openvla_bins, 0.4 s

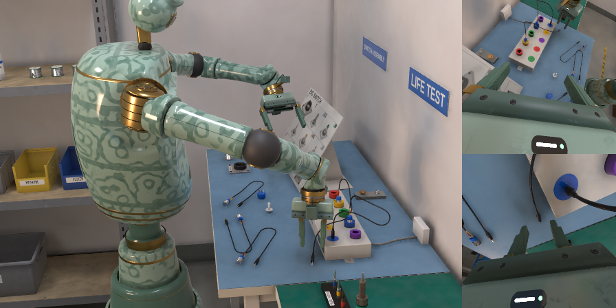R 225 244 1694, 1 98 18, 98 3 -21, 44. L 186 -93 2053, 28 84 -46, -94 15 -29, 110. Base. Camera 898, -4 -93 -35

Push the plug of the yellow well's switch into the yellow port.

129 129 126 111 128 133 103 128 128 128 128 128 128 255 128 128 128
